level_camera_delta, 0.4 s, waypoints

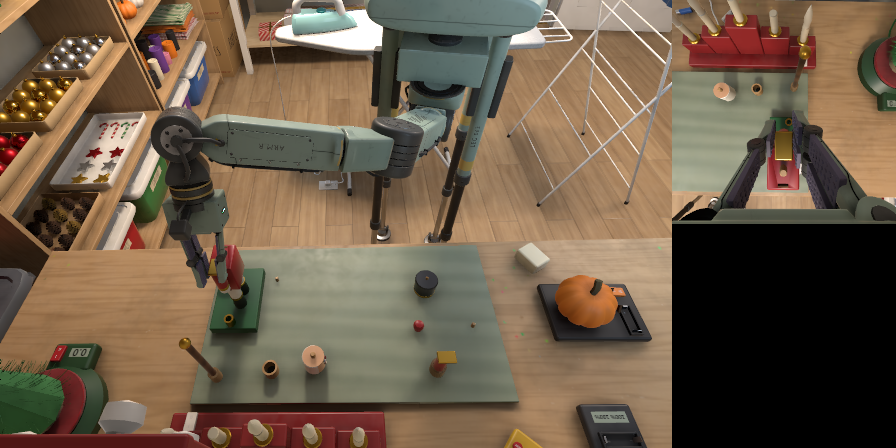R -243 565 346, 0 92 -39, -100 0 -1, 20. Camera 1651, -3 78 62, 100 4 0

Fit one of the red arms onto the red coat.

R500509500500500500489
